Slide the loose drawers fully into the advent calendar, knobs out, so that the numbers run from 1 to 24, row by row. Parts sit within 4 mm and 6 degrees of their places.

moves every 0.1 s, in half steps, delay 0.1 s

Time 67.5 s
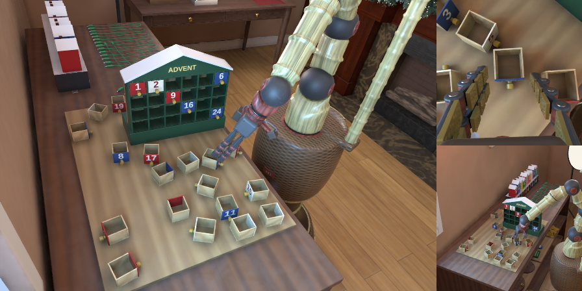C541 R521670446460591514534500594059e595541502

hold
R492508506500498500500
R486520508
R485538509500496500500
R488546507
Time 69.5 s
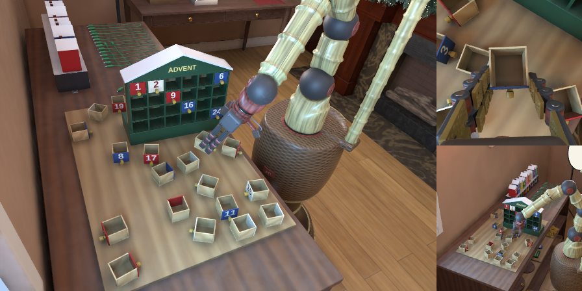C541 R509666450460588524553500585049e589542498

R398532545513554513500
R419538559507540510500
R443522567505522506500
R467504556501508504500
R485498537
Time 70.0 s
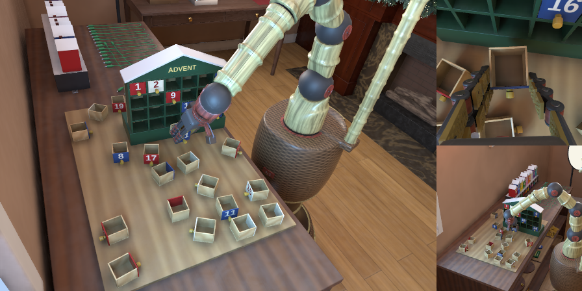C541 R486670461468583546582499558049e571550487

R494498515501500502500
hold
hold
hold
R502496503
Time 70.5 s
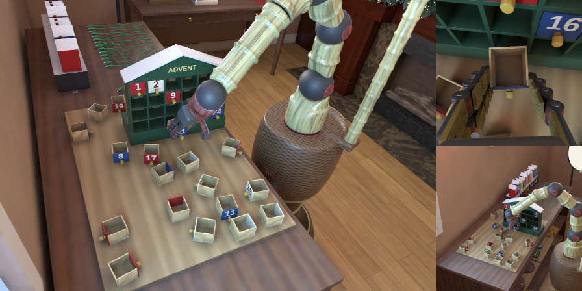C541 R484670466468582547582500557049e570551488

R500496507500502500500
R499496511499502498500
R495496514499502498500
R499500511
R503502510500502500500
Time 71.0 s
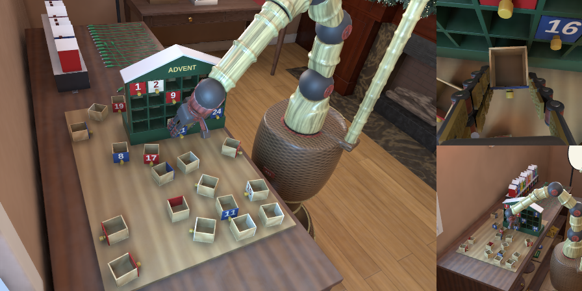C541 R483670467469583547583499556049e570550489

R502500509499504498500
R497496510496506498500
R494494512495508496500
R494494512494508495500
R493494510494508495500
